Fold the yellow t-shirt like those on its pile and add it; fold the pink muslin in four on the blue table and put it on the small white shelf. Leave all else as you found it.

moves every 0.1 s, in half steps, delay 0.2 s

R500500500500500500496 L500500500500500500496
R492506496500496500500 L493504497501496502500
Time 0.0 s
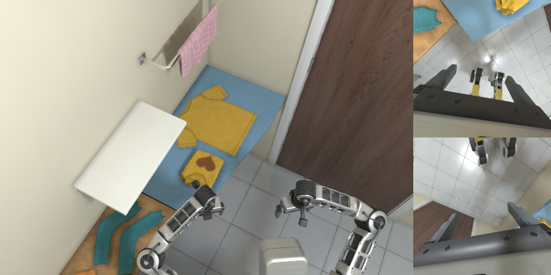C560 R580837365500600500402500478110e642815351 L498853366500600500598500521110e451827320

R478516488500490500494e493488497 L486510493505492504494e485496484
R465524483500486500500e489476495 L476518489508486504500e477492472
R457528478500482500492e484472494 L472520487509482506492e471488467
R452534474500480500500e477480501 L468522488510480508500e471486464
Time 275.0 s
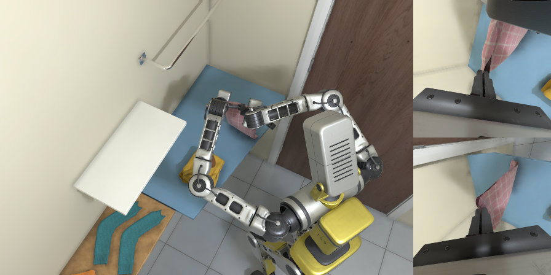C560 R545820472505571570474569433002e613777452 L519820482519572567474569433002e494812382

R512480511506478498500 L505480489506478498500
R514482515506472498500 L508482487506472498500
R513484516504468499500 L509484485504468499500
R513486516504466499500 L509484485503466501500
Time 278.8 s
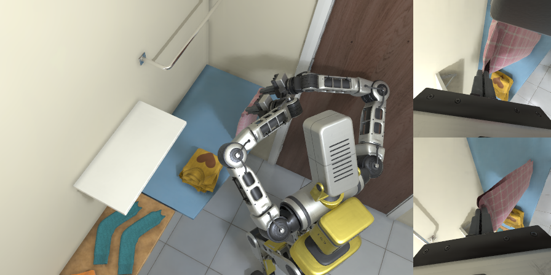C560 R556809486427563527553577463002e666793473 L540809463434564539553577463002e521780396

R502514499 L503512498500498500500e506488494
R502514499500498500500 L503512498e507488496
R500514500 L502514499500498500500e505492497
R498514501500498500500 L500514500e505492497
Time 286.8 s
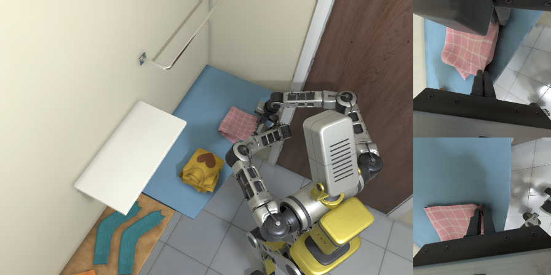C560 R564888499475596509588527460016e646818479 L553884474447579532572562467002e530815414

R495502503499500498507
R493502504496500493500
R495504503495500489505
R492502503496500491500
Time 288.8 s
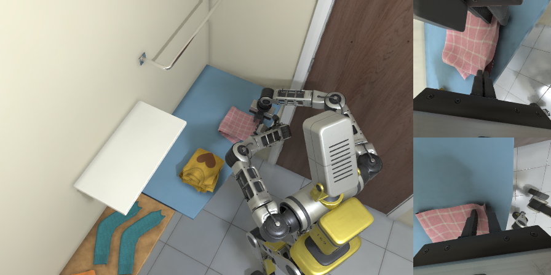C560 R562889500493600501591507458027e634818477 L553884474447579532571562467002e529816414

R492502503
R492502503502500499504
R494502502
R494502502500500500504
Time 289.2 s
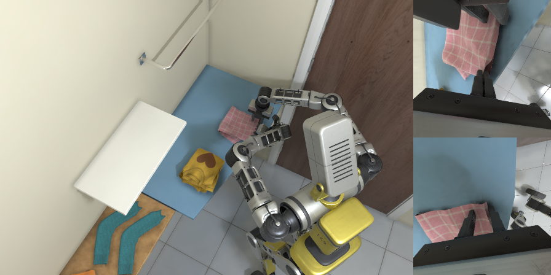C560 R561889500495600500591505458035e631819476 L553884474447579532571562467002e530816414

hold
R497502502
hold
hold
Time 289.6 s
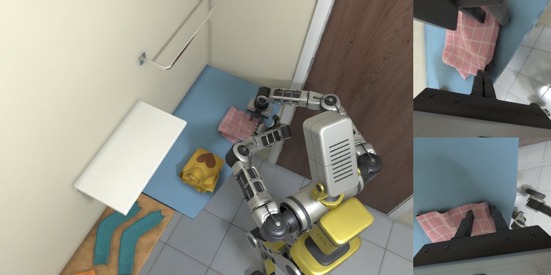C560 R561889501496600500591504458040e629819475 L553884474447579532571562467002e529816414

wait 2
R498502501499500498500
R497504502
R497506502498500497500
R498506501
hold
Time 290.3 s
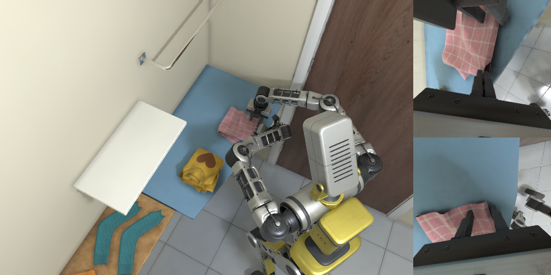C560 R560889501496600500591503458039e628819475 L553884474447579532571562467002e529816414

R498506501499500498500
hold
hold
hold
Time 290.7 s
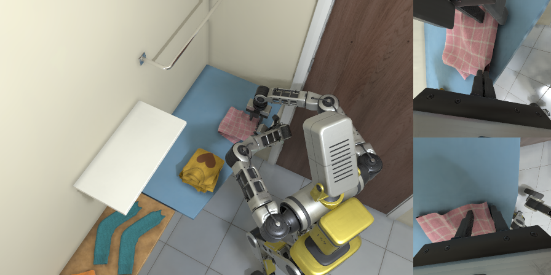C560 R560889501497600499591502458039e627820475 L553884474447579532571562467002e530816414

R496508501500500500495
R492508503500500500490
R492508503
R497508502499500498494
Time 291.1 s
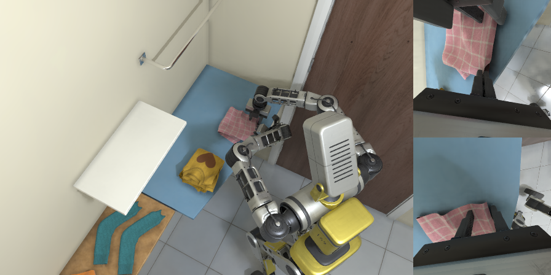C560 R559889501497600499591502458030e626820474 L553884474447579532571562467002e529816414

R497508502
R497508502500500500496
R495508503
R494508502500500500495
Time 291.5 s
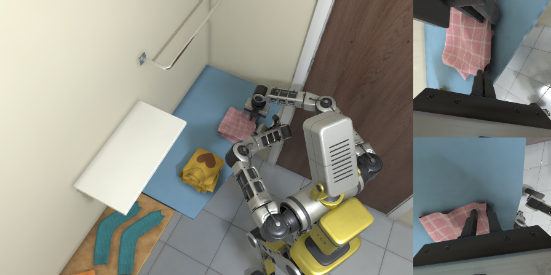C560 R558889502497600499591502458023e624820474 L553884474447579532571562467002e529816414

R494508502
R497508502500500500496
R497508502
R497508502500500500497
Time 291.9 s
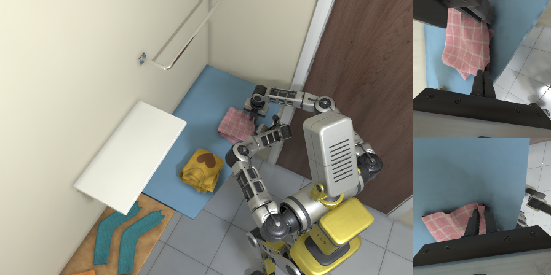C560 R557889502497600500591503458009e623820473 L553884474447579532571562467002e530816414

R495508503
hold
hold
hold
